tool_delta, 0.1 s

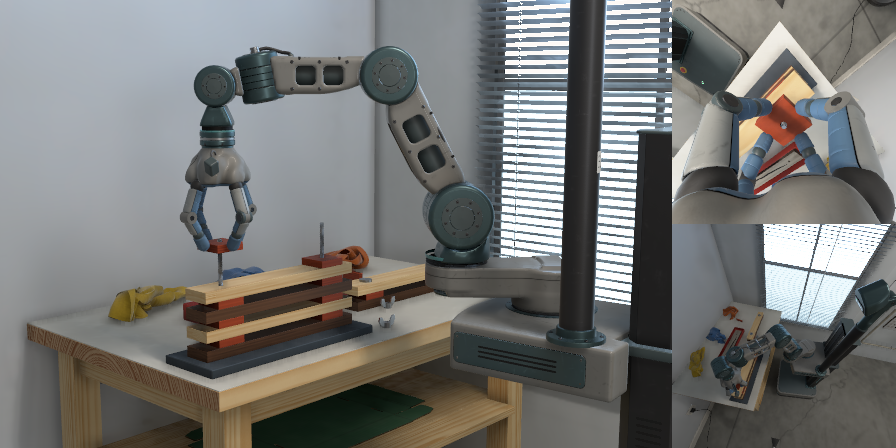R -202 277 1597, 0 100 0, -72 0 69, 51, tips 0 -34 157, 34 0 157, 0 35 156, -36 0 157. Base. Camera 1337, 0 16 99, 100 0 0

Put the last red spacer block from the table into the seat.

R500500526500500500486t500511496i483498494m499483494r518498494 B500500500
